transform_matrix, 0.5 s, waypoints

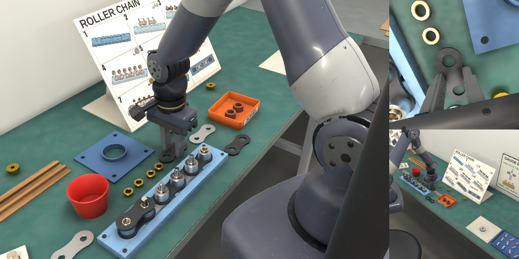R 439 119 13, -1 0 -100, 91 41 -1, 28. Base. Camera -181 417 593, 69 -40 -61, -50 -87 0
matrix: -0.406 0.914 -0.013 0.439 0.914 0.406 -0.002 0.119 0.003 -0.012 -1.000 0.013; gripper: 0.028
base: 0.000 0.000 0.000

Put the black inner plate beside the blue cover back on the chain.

matrix: -0.406 0.914 -0.012 0.434 0.914 0.406 0.000 0.123 0.005 -0.011 -1.000 0.049; gripper: 0.019
